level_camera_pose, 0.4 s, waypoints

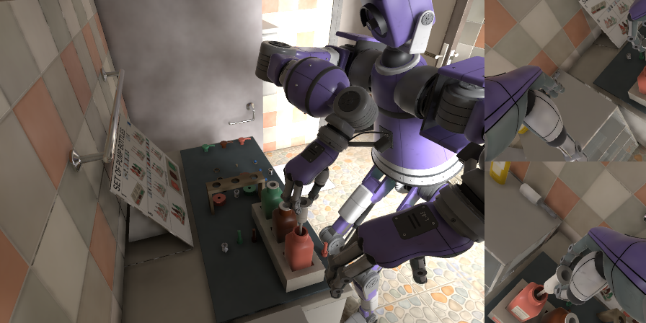R 105 436 455, -9 100 -1, -88 -8 -47, 17, tips 15 28 124, 24 61 125, 6 58 126, -10 44 56. L 169 373 242, 0 100 0, 100 0 -7, 96, tips 15 12 123, 21 -106 124, 4 -106 125, -13 -107 122. Base. Camera 1497, -3 57 82, 100 5 0
R526609364491600499412492453017t500500500i500500500m500500500r500500500 L542593311500600500600500493096t500500500i500500500m500500500r500500500 B500500500

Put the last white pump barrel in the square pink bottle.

R526619364490600499412491453002t501510497i499495499m499495498
